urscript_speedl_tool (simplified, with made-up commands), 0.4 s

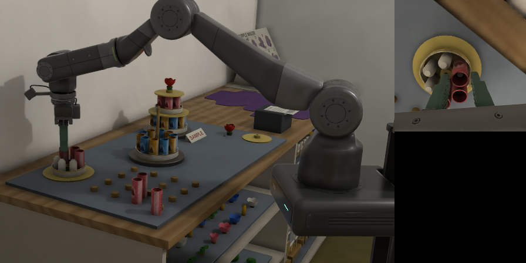R -345 511 1559, 1 100 0, -23 0 97, 31. Base. Camera 595, 1 28 96, 100 -5 0

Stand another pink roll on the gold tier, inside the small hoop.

speedl(in_tool([-0.086, -0.136, -0.082, -0.02, 0.00, -0.12]), a=5)
rq_move(175)
set_base([0.000, 0.000, 0.000])
